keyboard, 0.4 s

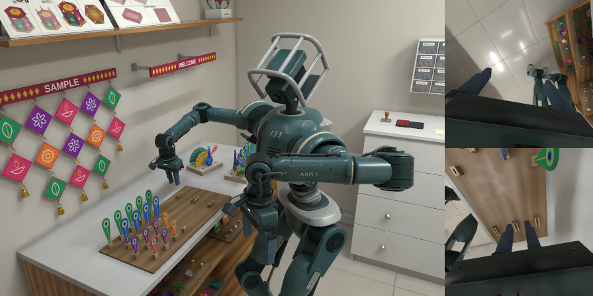R -237 715 1403, 10 98 17, -86 0 51, 24. L 71 551 725, 0 100 0, -36 0 93, 110. Base. Camera 1632, -1 37 93, 100 3 0

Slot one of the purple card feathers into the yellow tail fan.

R> a15 f4 s94 i4 q1 l2
